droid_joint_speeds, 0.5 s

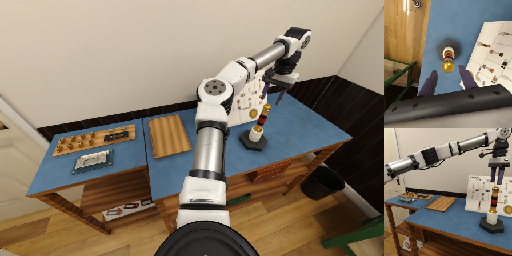R joints -12 105 84 55 80 104 165, 854 -187 282, -1 0 -100, 50 87 -1, 52. Torso joints 686. Base. Head 13 44. Camera 250 18 632, 70 16 -69, 23 -97 0

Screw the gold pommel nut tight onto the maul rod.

[-0.32, 0.08, -0.16, 0.57, -0.15, 0.04, -0.30, 0.53, 0.000, 0.000, 0.000, 0.000, 0.00, 0.00]
